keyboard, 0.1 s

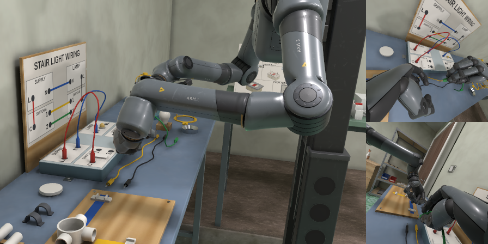R -91 354 1131, -8 84 -54, -50 -50 -71, 1, tips 18 36 123, 24 55 124, 6 53 124, -13 42 57. L -83 375 1033, 49 41 77, 84 -45 -29, 11, tips 18 -27 107, 26 -66 109, 6 -44 75, -13 -40 67. Base. Camera 1366, 2 30 95, 100 -6 0

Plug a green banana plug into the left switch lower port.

R> a12 f1 w6 i4 e1 l1 x1 L> r3 s16
